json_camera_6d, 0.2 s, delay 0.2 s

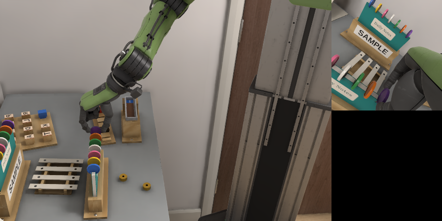R -195 50 1082, -9 82 57, -99 1 -16, 15, tips 14 25 124, 15 66 125, 6 45 63, -11 43 56. Base. Camera 787, 5 -84 -54
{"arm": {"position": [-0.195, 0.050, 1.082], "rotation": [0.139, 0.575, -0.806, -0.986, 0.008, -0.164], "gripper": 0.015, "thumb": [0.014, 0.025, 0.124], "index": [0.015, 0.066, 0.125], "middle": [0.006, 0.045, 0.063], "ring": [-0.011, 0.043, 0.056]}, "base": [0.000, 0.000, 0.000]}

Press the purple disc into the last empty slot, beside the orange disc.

{"arm": {"position": [-0.195, 0.039, 1.075], "rotation": [0.138, 0.578, -0.805, -0.985, -0.002, -0.170], "gripper": 0.000, "thumb": [0.017, 0.040, 0.120], "index": [0.017, 0.051, 0.121], "middle": [0.006, 0.045, 0.063], "ring": [-0.011, 0.043, 0.056]}, "base": [0.000, 0.000, 0.000]}
